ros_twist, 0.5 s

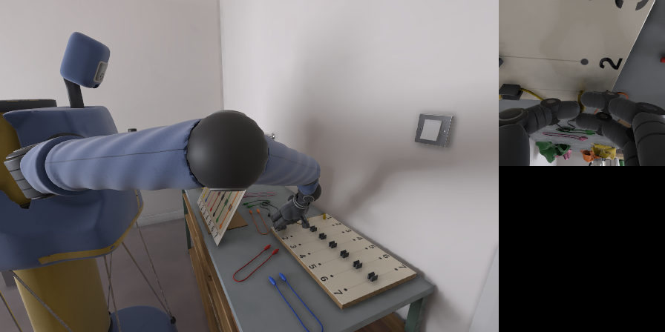R 774 -49 44, -15 57 -81, -97 -25 0, 0, tips 0 -14 158, 15 8 159, -15 3 157. Base. Camera 519 -889 566, 13 95 -29, 99 -14 -1

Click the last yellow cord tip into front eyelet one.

twist: {linear: {x: 0.001, y: -0.009, z: 0.001}, angular: {x: 0.00, y: 0.00, z: 0.00}}
gripper: {position: 0.000}
thumb: {thumb_x: 0.000, thumb_y: 0.000, thumb_z: 0.000}
index: {index_x: 0.000, index_y: 0.000, index_z: 0.000}
middle: {middle_x: 0.000, middle_y: 0.000, middle_z: 0.000}
cmd_vel: {linear: {x: 0.000, y: 0.000}, angular: {z: 0.000}}
